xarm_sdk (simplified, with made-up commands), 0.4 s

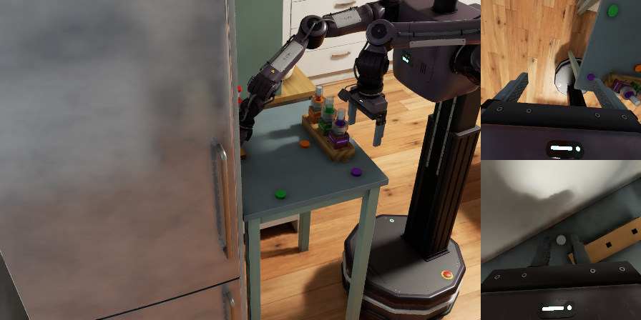R 726 -217 926, 38 -22 -90, -50 -87 0, 33. L 488 217 1195, 0 0 -100, 0 -100 0, 110. Base. Camera 1314 1222 2058, -32 -73 -60, -91 42 -3
right.set_servo_cartesian([726.4, -216.8, 926.1, -180.0, -25.9, -30.1])
right.set_gripper_position(256)
left.set_servo_cartesian([488.1, 216.7, 1194.6, 180.0, 0.1, 0.0])
left.set_gripper_position(850)
base.move(0.0, 0.0, 0.0)

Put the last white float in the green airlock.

right.set_servo_cartesian([726.6, -216.0, 921.4, -180.0, -25.9, -30.0])
left.set_servo_cartesian([488.3, 217.0, 1194.5, 180.0, 0.1, 0.0])
base.move(0.0, -0.2, 0.0)
